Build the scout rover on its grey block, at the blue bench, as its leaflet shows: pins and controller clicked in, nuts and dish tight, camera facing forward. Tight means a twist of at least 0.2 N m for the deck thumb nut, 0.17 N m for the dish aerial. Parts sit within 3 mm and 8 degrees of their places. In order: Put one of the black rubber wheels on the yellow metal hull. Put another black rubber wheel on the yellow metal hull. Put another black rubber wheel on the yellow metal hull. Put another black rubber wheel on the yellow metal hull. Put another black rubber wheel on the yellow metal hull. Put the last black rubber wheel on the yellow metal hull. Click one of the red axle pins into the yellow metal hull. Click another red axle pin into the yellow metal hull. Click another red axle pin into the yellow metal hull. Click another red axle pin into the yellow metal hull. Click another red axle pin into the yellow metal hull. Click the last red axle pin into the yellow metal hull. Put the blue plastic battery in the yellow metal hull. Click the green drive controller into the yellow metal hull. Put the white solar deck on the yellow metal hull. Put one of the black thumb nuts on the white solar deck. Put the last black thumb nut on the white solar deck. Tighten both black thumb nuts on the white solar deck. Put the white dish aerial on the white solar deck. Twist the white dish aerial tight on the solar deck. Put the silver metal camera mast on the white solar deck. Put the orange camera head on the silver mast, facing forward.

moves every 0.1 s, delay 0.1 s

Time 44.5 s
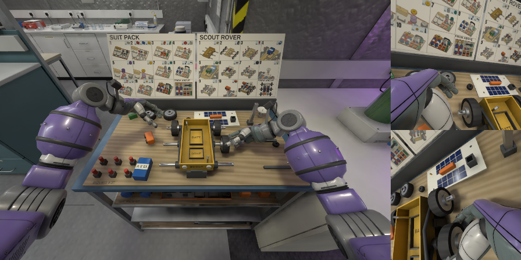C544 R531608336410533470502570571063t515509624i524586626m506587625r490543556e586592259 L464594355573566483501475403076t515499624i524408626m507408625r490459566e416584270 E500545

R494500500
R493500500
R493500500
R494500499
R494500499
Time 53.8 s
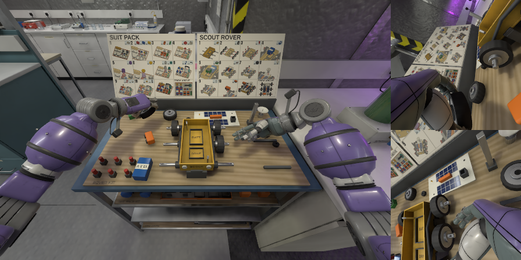C544 R542597334410533470502570571076t515501624i524592626m506592626r490541566e592587259 L449597371494580560421533449063t515492624i524414625m506414625r490457556e406581264 E500545

L506494481493493485500t500483499
L506495482493493485500t500477497i500510499m500511498
L506497481492492484500t500475497i500511499m500512498
L506498481493492485500
L506499481493492485500t501477498
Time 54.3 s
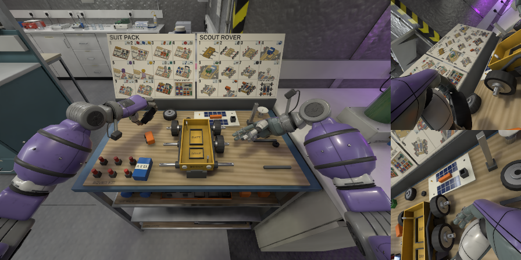C544 R542597334410533470502570571076t515501624i524592626m506592626r490541566e592587259 L453594360511587549441545433064t515493624i524414625m506414625r490456556e405586257 E500545

L506500481492492485500t501479498i499509500m500510499
L507501481492493484500t501480499
L507503481493493484500t501481499i499508500m500509499
L506504481493492485500
L506507481492492485500t501478498i499510500m500511499
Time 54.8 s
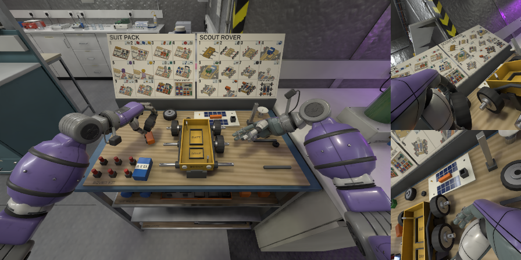C544 R542597334410533470502570571076t515501624i524592626m506592626r490541566e592587259 L457594350530587540465549420064t515493625i524414625m506414625r490456556e407593248 E500545

L506509481492492485500t502476497i499511499m500512498
L506513480492492485500t502475497
L506515481493493485500
L506517483494494487500t501477498
L506518486495495489500t501478498i499510500m500511498
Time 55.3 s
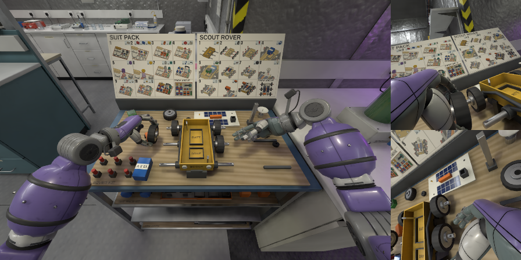C544 R542597334410533470502570571076t515501624i524592626m506592626r490541566e592587259 L460599340546582534488544411063t515492624i524414625m506414626r490456556e413600236 E500545

L506519491496496493500t501480498i499509500m500510498
L505517495498498496500
L502510498
hold
L500501500
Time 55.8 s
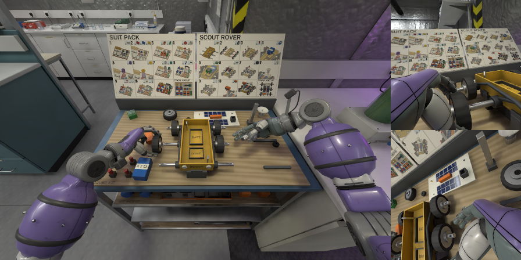C544 R542597334410533470502570571076t515501624i524592626m506592626r490541566e592587259 L463608335556577532501538408064t515493624i523414625m506414625r490456556e418604228 E500545

hold
hold
L501499500
L503499500500501499500
L504499501
L505500501
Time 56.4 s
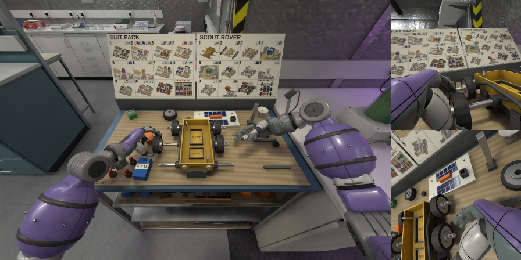C544 R542597334410533470502570571076t515501624i524592626m506592626r490541566e592587259 L464608335556576532500538408064t515493624i523414625m506414625r490456556e418604228 E500545

L506500500
L506499499
L506499500
L506500500
L506500500t502478498i499510500m500511499
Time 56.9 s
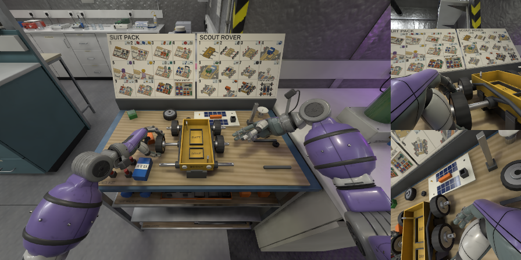C544 R542597334410533470502570571076t515501624i524592626m506592626r490541566e592587259 L466608335556576532500538408064t515492624i523414625m506414625r490456556e420605229 E500545

L506499500
L506499500
L506500500t502477497i499511499m500512498
L506500500t502476497
L506500500
